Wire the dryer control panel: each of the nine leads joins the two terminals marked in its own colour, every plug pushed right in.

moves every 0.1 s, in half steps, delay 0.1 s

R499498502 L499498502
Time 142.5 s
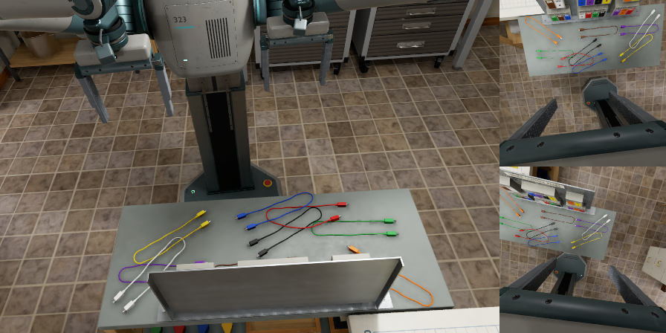C550 R433633401500600500400500491128e352577426 L520647439500600500400500491128e601593461

B500505499
B500516496
B499531493
R511498505 B499544490
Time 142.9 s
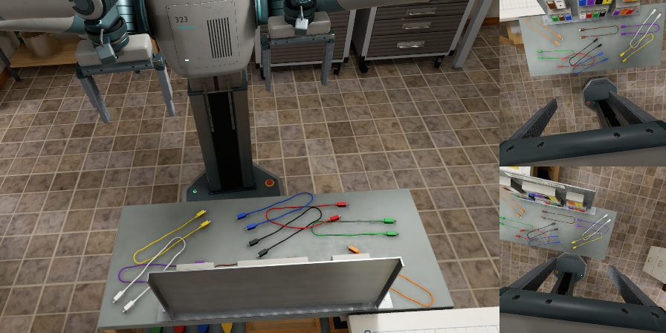C550 R436633402501600500400501492128e358577428 L524647439501600500400501492128e607594461

B499553488
B499557488
L501500503 B498554489
B499545490
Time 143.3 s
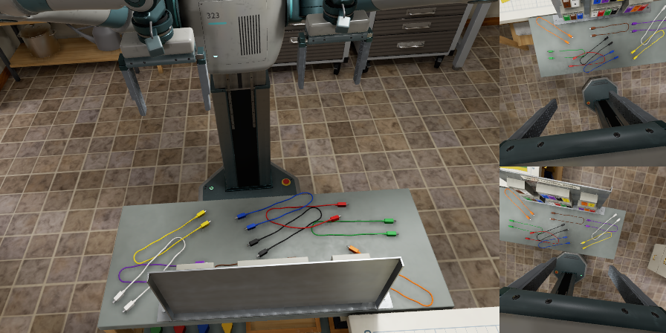C550 R458633406499600500400499495128e377577434 L547647440499600500400499495128e628594458

B499533492
B500518495
hold
hold
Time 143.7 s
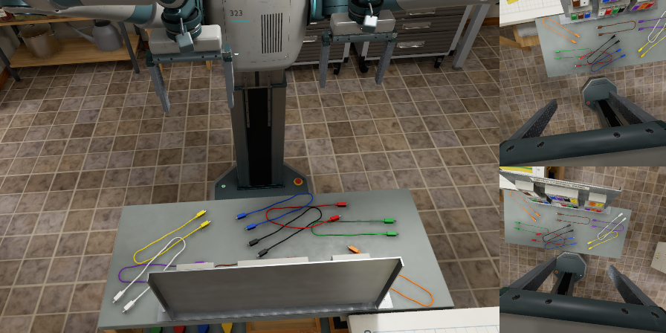C550 R465633407500600500400500497128e384577437 L554647439500600500400500497128e635593455

hold
hold
hold
hold
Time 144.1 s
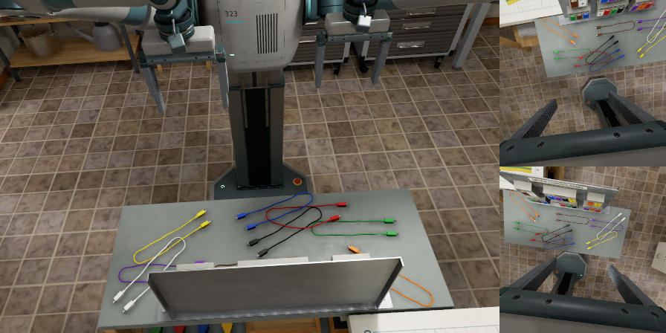C550 R463633407500600500400500497128e385577436 L553647439500600500400500497128e635594456

hold
hold
hold
hold
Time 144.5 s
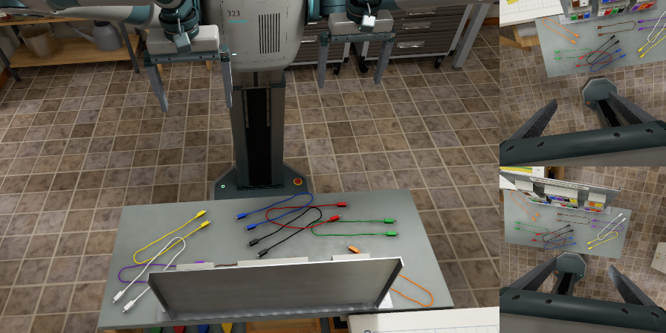C550 R464633407500600500400500497128e385577436 L554647439500600500400500497128e635594456

hold
hold
hold
R499506502e503510497 L499506502e499510497
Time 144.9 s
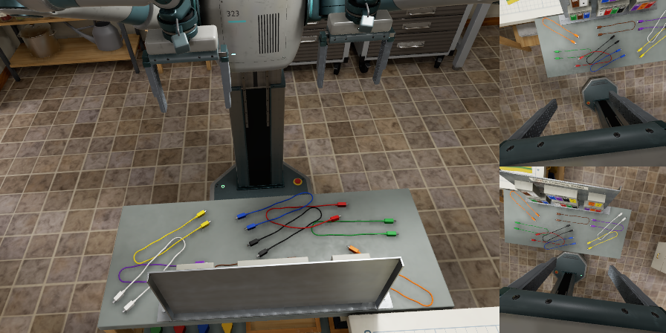C550 R464633407500600500400500497128e385577436 L554647439500600500400500497128e635594456

R499518502e503522497 L499518502e499522497
R497536503e501540496 L499536504e499540497
R499550502e501552496 L499550504e499552496
R499562502e500560494 L499562502e499560496
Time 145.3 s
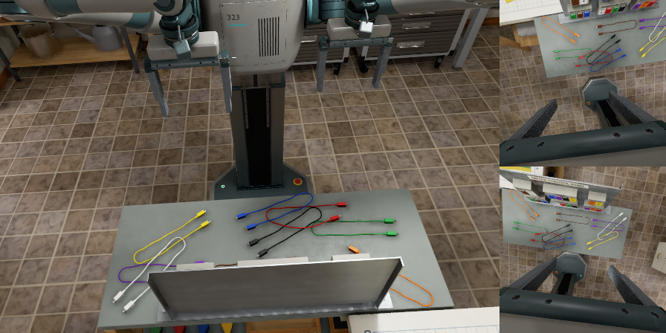C550 R464639407500600500400500497128e385582436 L554653439500600500400500497128e635599456

R499560502e501558496 L499560502e499558496
R499554504e501556496 L499554502e499556497
R499548504e501554498 L497548503e499554497
R499550504e501554498 L497548503e499554497
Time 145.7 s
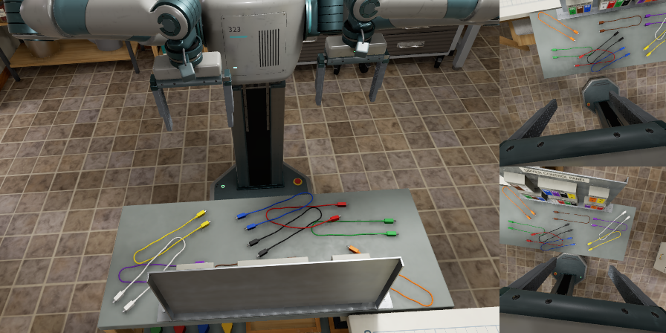C550 R464649407500600500400500497128e385592436 L554663439500600500400500497128e636609456

R499550504e501554498 L499548504e499554497
R497550501e501554496 L499550502e499554497
R499548502e501552496 L499550502e499552497
R499546502e503550497 L499546502e499550497
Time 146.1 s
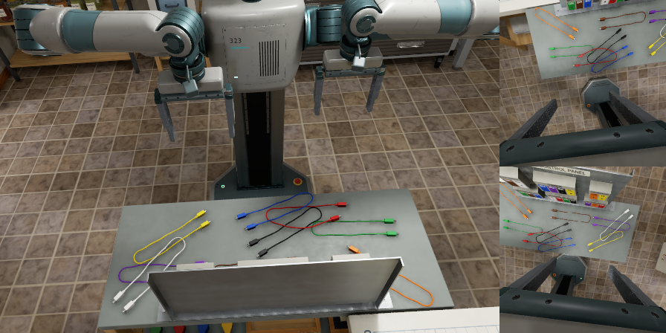C550 R464658407500600500400500497128e385601436 L554672439500600500400500497128e636618456

R499544504e503550499 L499546502e499550497
R499540504e503548499 L499540502e498548499
R499528502e504540501 L499528504e497540501
R499514502
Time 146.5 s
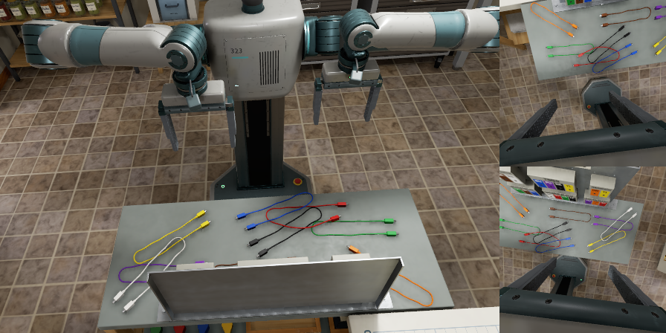C550 R464666407500600500400500497128e385609436 L554680439500600500400500497128e636626456

hold
hold
L499500502
hold
hold
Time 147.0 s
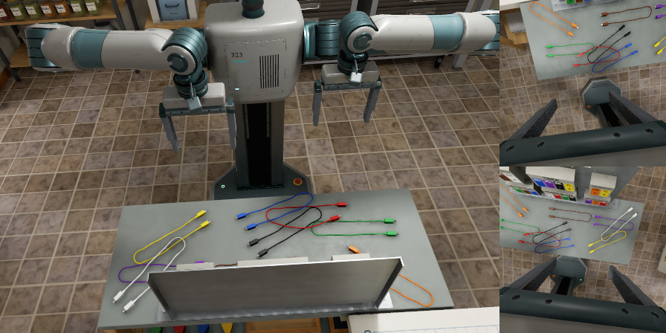C550 R464666407500600500400500497128e385610436 L554680439500600500400500497128e635627456

hold
R501500504501502498500
R506502506501504496500
R514504510504508493500
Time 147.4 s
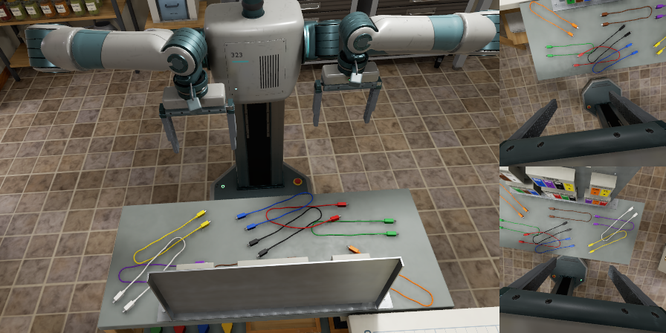C550 R464666407501600501400501498128e385610436 L554680439500600500400500497128e635627456

R521508513505512489500
R528510517509516486500e499508496
R537512522512520483500e497508497
R546512527515526479500e497508495
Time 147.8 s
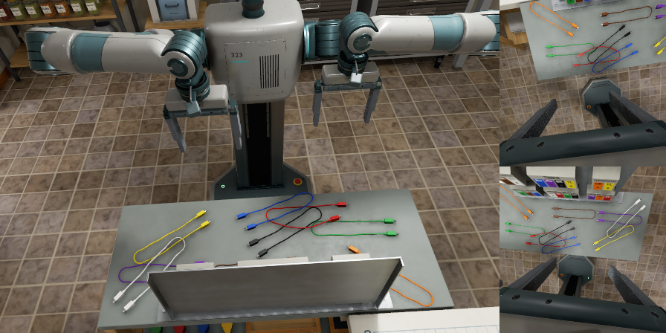C550 R469668409508600505401508507128e384611436 L554680439500600500400500497128e635627456

R554510529518532476500e495512494
R560508531523536474500e494516494
R565506535527542473500e492520493
R570502536532546470500e492520493
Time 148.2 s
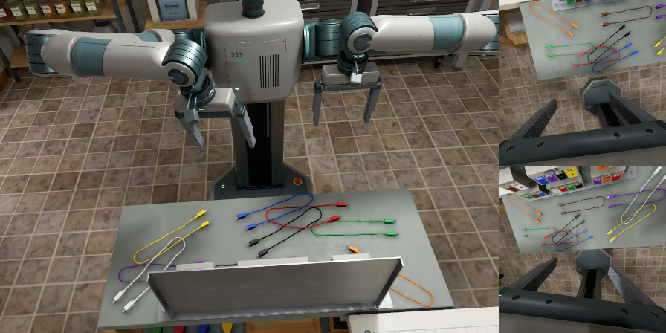C550 R479670414525596514407520529128e383613435 L554680439500600500400500497128e635627456

R577496536537552469500e490522493
R581488535543556469500e488524492
R584480534549560469500e488526492
R584474528556564469500e488528492
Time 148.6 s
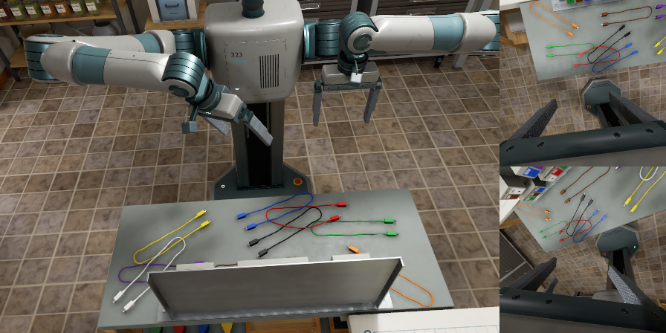C550 R493669420548584524426524564128e382616434 L554680439500600500400500497128e635627456

R582466519562568469500e485530493
R581458510570570469500e485532493
R576452498576574469500
R570450484584576472500
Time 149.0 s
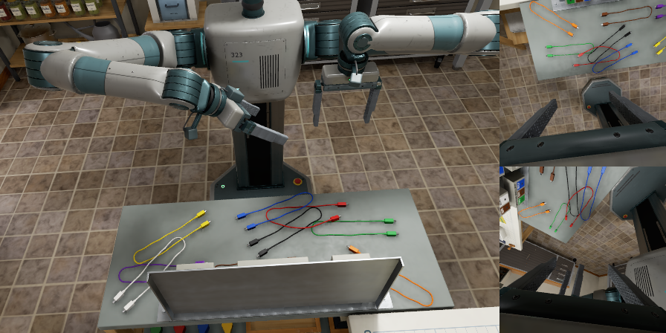C550 R508662422573563528463501593128e379621434 L554680439500600500400500497128e635627456

R563448467590576473500
R555450452596576473500
R543454436600576474500
R529464421604576474500
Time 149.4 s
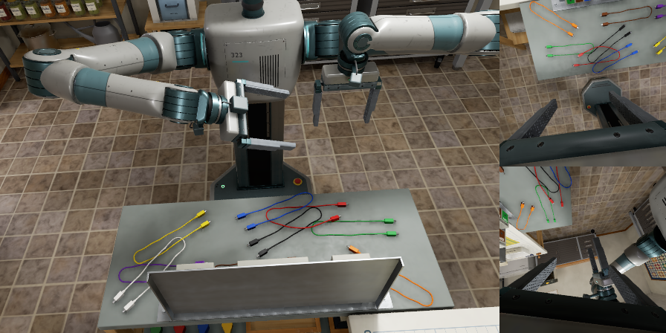C550 R518654414592536517504449586128e377625433 L554680439500600500400500497128e635627456

R515472410609576473500
R503478401609574471500
R492480397608574468500
R482486396607572466500
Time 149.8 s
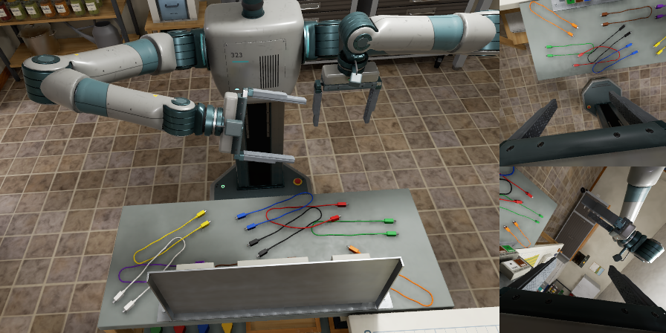C550 R520650397598516490519406529128e374630433 L554680439500600500400500497128e635627456

R471498399605572465500e490524497
R457514401603570465500e492520498
R447528408599570466500e492514500
R435542417594570466500e494512500
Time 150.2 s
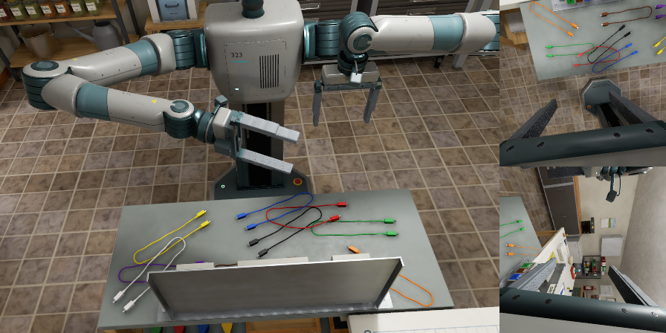C550 R514651379590513458496407463128e372633433 L554680439500600500400500497128e635627456

R427556431590570467500e494510500
R419568444585568470500e496508501
R415578457580568472500e494508500
R410584472575568475500e498508499
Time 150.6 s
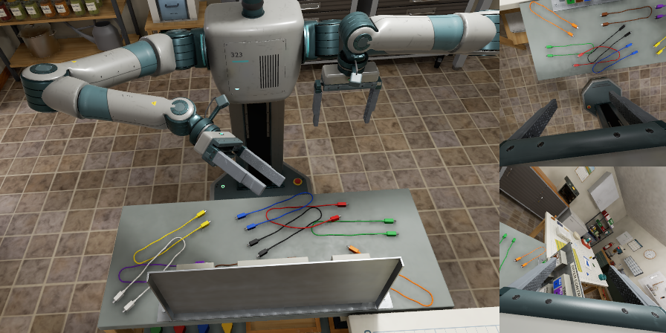C550 R500663368570527434457442431128e371635434 L554680439500600500400500497128e635627456

R408588486570566478500e500506500
R406588498565566480500e498506499
R407586509557562484500e500504500
R410582520552560487500
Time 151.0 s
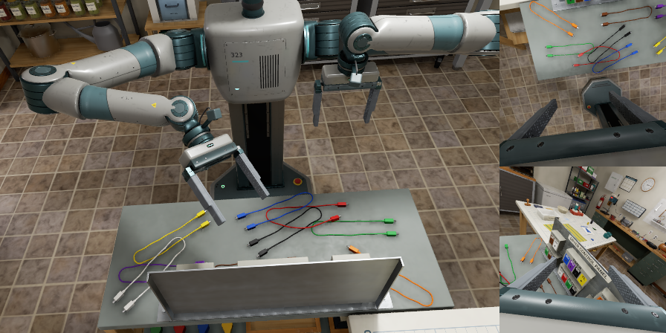C550 R484678367547548426425478438128e370636434 L554680439500600500400500497128e635627456

R413574530547556491500
R418568535542554494500
R423560539537550497500
R429552539532546497500
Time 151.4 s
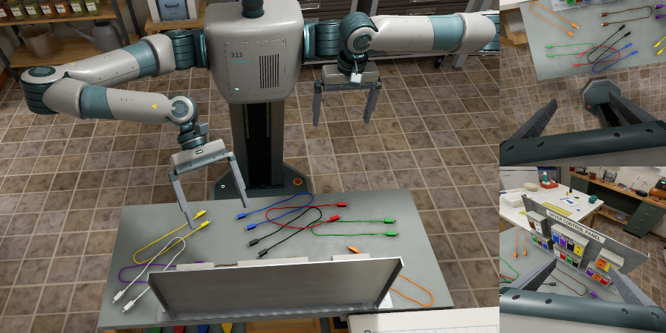C550 R469691372525565429407496463128e369637434 L554680439500600500400500497128e635627456

R436542539525540499500
R445536537521534500500
R452530533518530501500
R462522528514524502500
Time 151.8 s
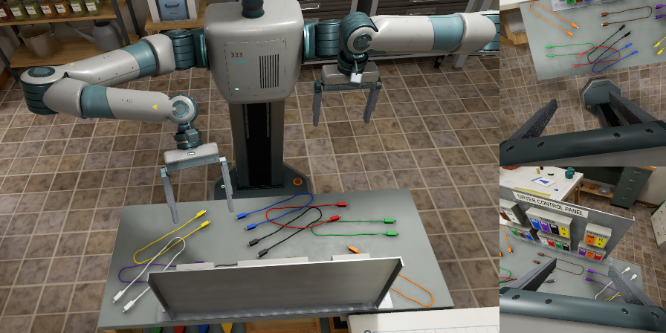C550 R459698378511575435401500484128e368638435 L554680439500600500400500497128e635627456

R470516522512518502500
R480510517508514500500
R486504510
R494500506502504501500
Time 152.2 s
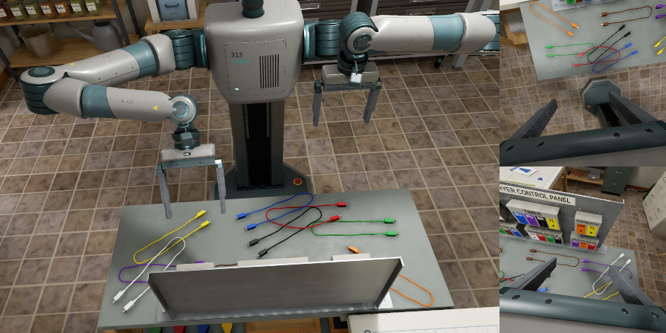C550 R455701381504579438400501494128e369637435 L554680439500600500400500497128e635627456

hold
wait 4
R501498504
hold
hold
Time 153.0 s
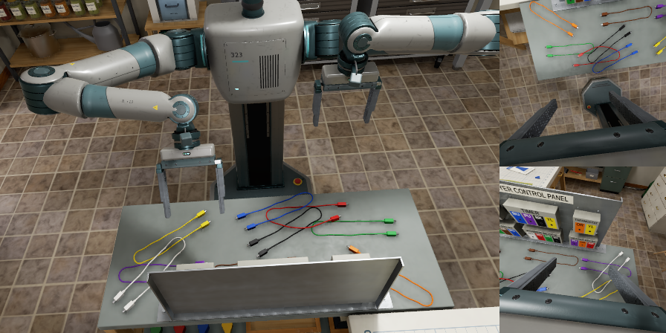C550 R454701381504579439400500494128e369637435 L554680439500600500400500497128e635627456

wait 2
L497500503
L492502506503496503500
L484504512506494506500
L476506516509490511500
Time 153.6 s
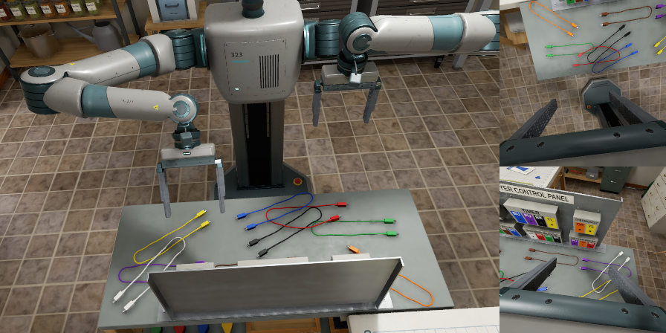C550 R454701381504579439400500494128e369637435 L553681440499600501400499496128e635627456

L469508520512488514500e503506499
L461510524516482517500e503508499
L451510529519478520500e503508499
R499498504 L444508533522474524500e503514497
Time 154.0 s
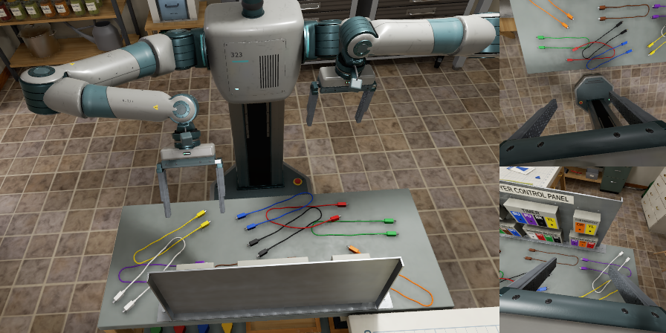C550 R455701381504579439400500494128e369637435 L547682443490599509401491487128e636628456

L437504535528470525500e504516495
L431500535534466527500e504518495
L424494535537460528500e504520495
L419488533541456529500e506522495
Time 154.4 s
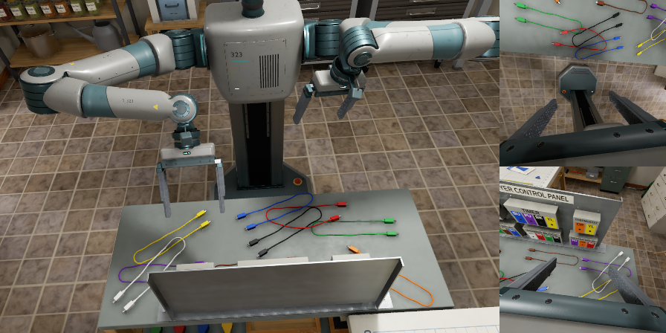C550 R454701382504579439400500494128e369637435 L536683449472594522408481466128e636631455

L414478528547450531500e508524496
L410472520553446533500e508528496
R499498502 L409464510557442532500e508530496
L409458497562438530500e508528496
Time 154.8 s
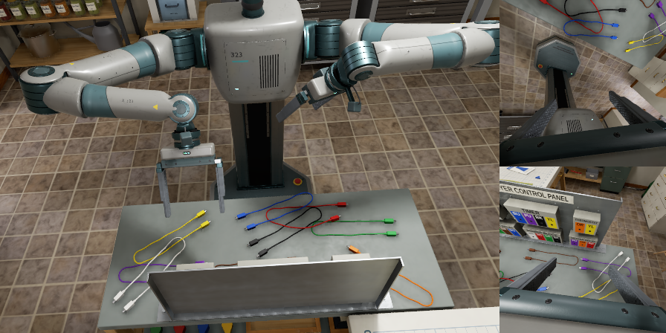C550 R454701381504579439400500494128e369637435 L521680453448578535427480435128e637634454

L412450481568434529500e507526498
L417448464573430527500
L423448443580426527500
L434452421584424526500e509534499
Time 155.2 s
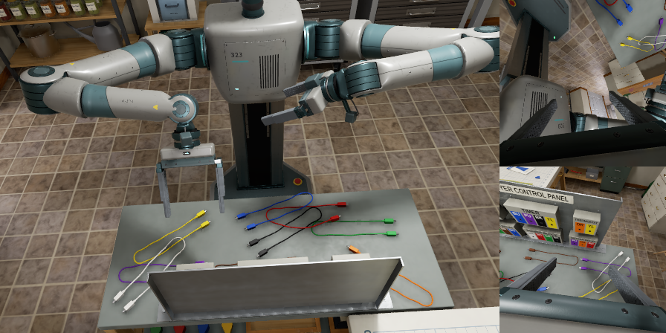C550 R454701381504579439400500494128e369637435 L505672449422552535461505408128e638638454

L445462399587422525500
L462474379591420524500
L477488363594418523500
L493502353598416522500
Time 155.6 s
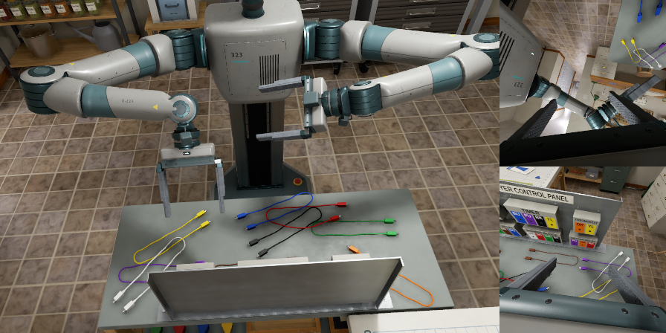C550 R454701381504579439400500494128e369637435 L497666434406528518497546411128e639642454

L507510349600418522500
L518514353603418525500
L526512362604420528500
L529508377603424532500
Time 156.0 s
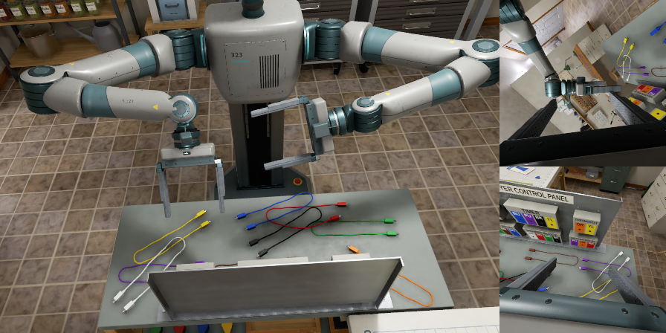C550 R454701381504579439400500494128e369637435 L497667405404514477521592468128e640647453

L531508392598428534500e484494483
L535512406594432535500e484490483
L542518419589432538500e483490482
L548528431587432537500e484488485
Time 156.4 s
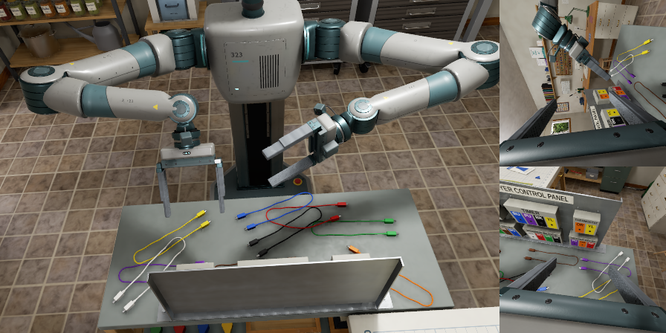C550 R454701381504579439400500494128e369637435 L503669385417519448501595532128e637645451

L553538443581432537500e486486485
L558544455577434534500
L561550466572434533500
L561552479566434531500e483492482
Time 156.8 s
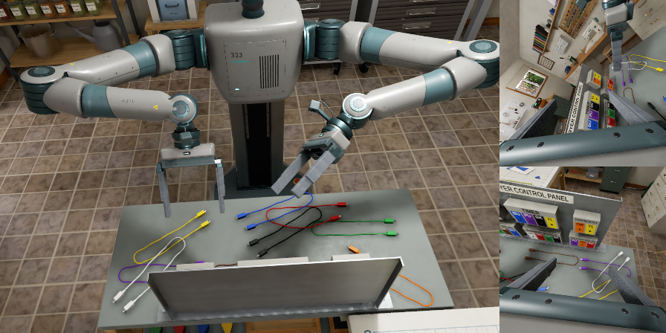C550 R454701381504579439400500494128e369637435 L513676375436533430461564566128e635643449

L564554490560434529500e482488484
L563552500555436525500e483484486
L564552509550438522500e481488486
L562548515547440519500e483488486
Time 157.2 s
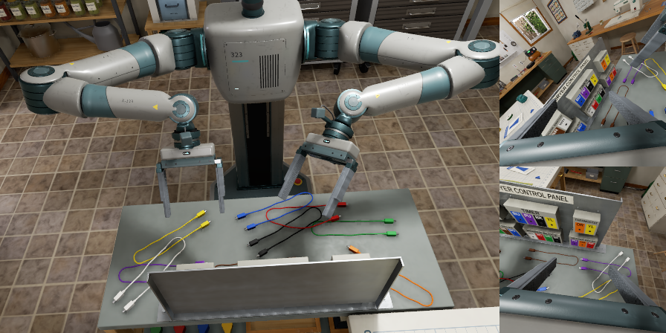C550 R454701381504579439400500494128e369637435 L524686373458551425427530561128e633641447

L561544521541442517500e485490487
L557540526536446513500e488488490
L554536529530450511500
L549530530527454508500
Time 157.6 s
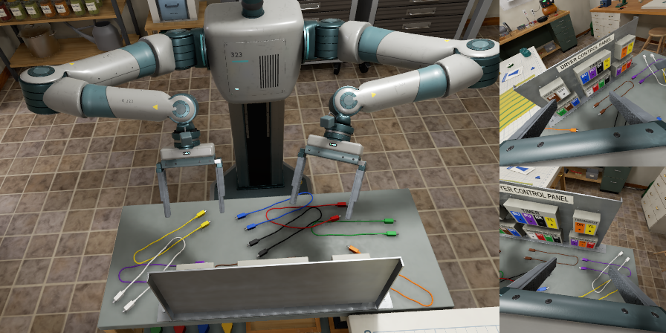C550 R454701381504579439400500494128e369637435 L534694376478566428407509537128e631640445

L545524531523458507500
L539520529520462504500
L534516527516468503500
L528512523512474502500
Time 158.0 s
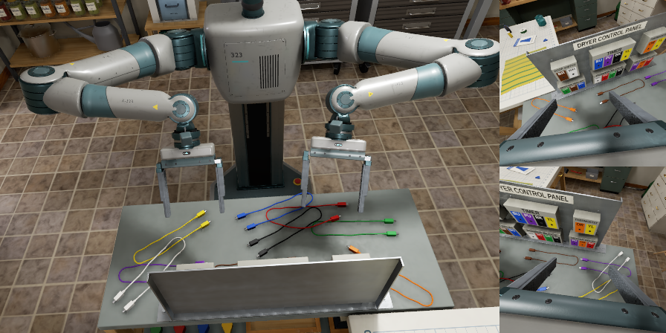C550 R454701381504579439400500494128e369637435 L542699381492575434401501513128e629639444

L525508520510478501500
L518506516508484500500
L513502512504488499500
hold
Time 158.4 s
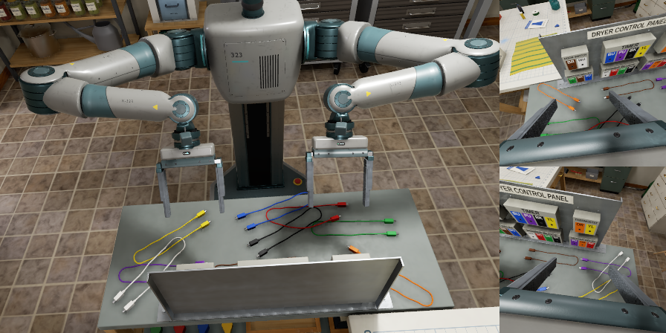C550 R454701381504579439400500494128e369637435 L546701384500578438400500500128e629638444

L503500505
hold
hold
hold
hold
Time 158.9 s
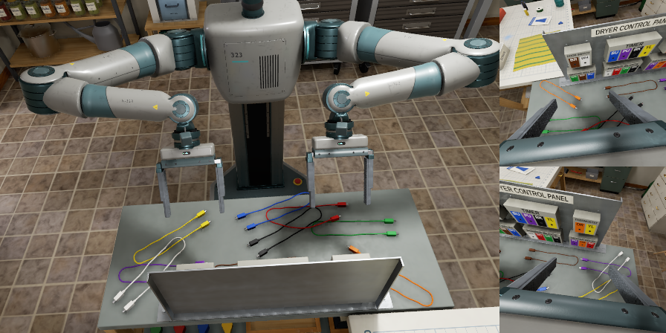C550 R454701381504579439400500494128e369637435 L547701385501579438400500498128e629638443

L499496504
hold
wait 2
R499504496500488500460 L524496511506504502460
R498508487500476500460 L550494522510510501460
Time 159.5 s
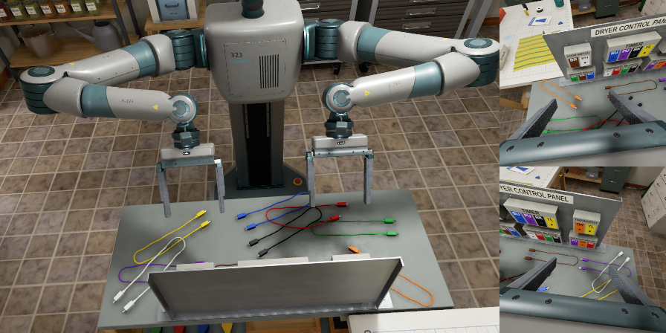C550 R454701381504579439400500494128e368638435 L547701385501579438400500499128e629638444

R496504478502466501460 L578490532516514501460
R496494472502458501460 L595488540519518500500e582510601
R494478465500454500460 L604486543521518498460
R493470462500452500469 L608486544521520498460
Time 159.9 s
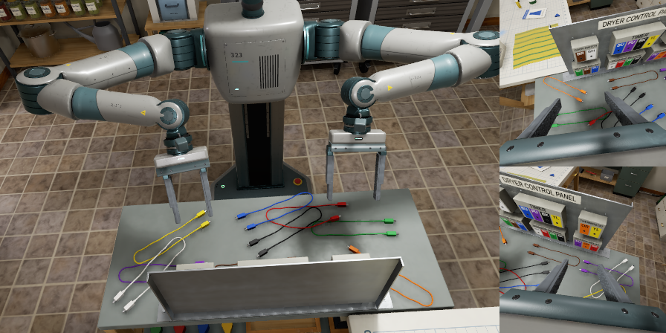C550 R454701377516580442404500473047e361641441 L560699390496584446400500507083e644640461

R493470462500452500500 L608488544522520496460
R494478465502452501500 L608488544522520496468
R495496467502452501500 L606488543520520496500
R494512471500452500500 L604488543520520496500
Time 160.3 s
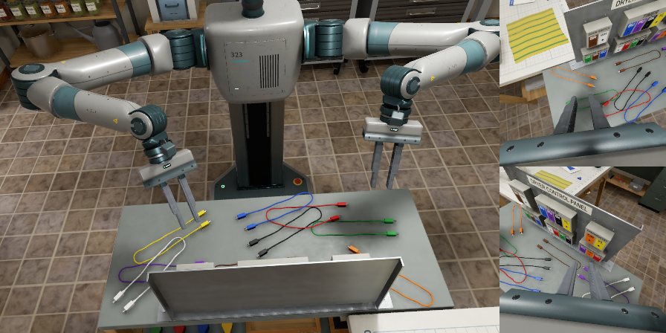C550 R453697370532580450416500446026e356643445 L580697397491591459402500520022e654645478

R494534473500452500500 L591488538518518495500
R493550475499452502500 L574490531516516495500
R495568475499452502500e508542481 L544494520
R495580475499452502500 L520496510
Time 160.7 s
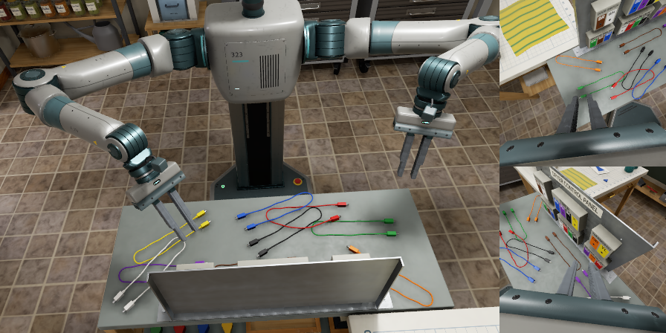C550 R452703365545581462435500424026e356649444 L595696404489595470405499530022e657649487

R496590480499452502500
R495594482499452502500 L499498502501500498500
R496596484499454502500
R496594484500456500500e532560464 L499498502
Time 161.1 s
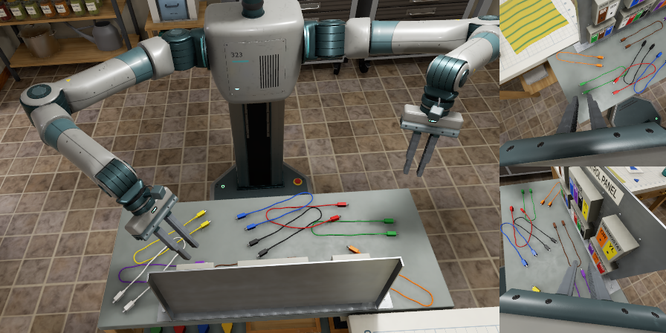C550 R451719361553582477459500409026e359660439 L597696404490595471405500531022e657649487

R497582489500460500500 Le499494497
R498564493497468501500
R499536497497480501500
hold
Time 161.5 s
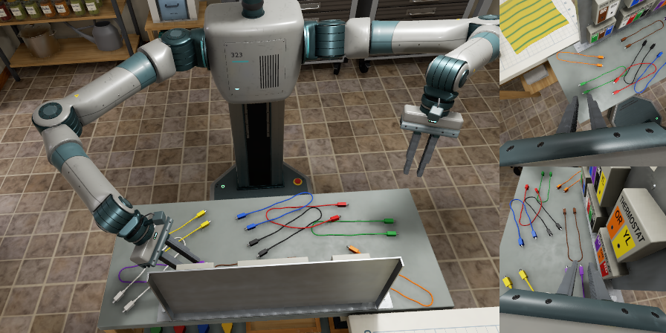C550 R451733359557582490481500402026e364667435 L597696404490595471405500531022e657648487

R499502502
hold
hold
R491520503500486500496
R482540503500476500500
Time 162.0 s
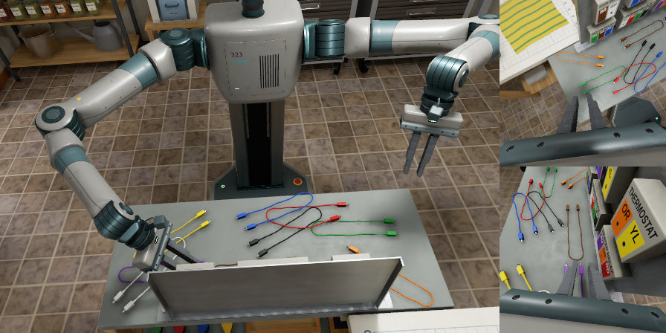C550 R451735359557582491484500401026e364668434 L597696404490595471405500531022e657648487

R486558504500472500500
R497558501500478500500
R508546502500486500500
R510530503
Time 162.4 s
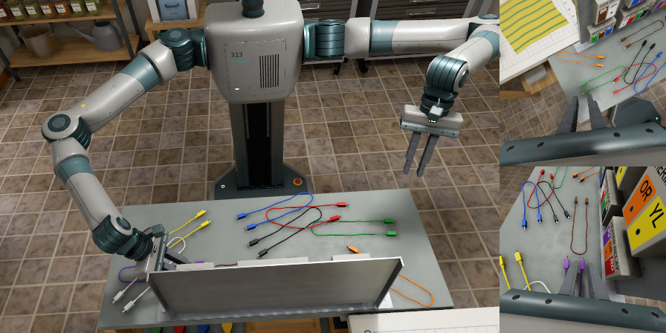C550 R449744359558582500499500400022e368675431 L597696404490595471405500531022e657648487

R505514504
R503504503
hold
hold
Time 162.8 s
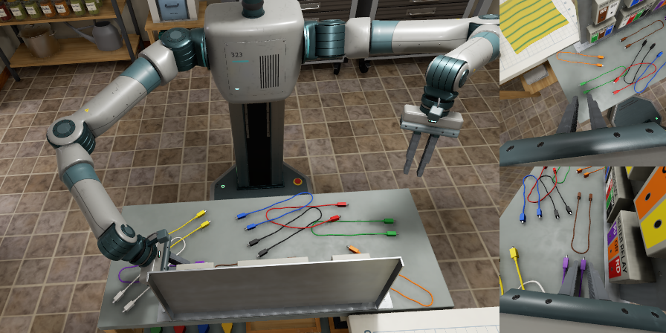C550 R451747359557582500500500400022e369676431 L597696404490595471405500531022e657648487

hold
R499498502500500500478
hold
hold
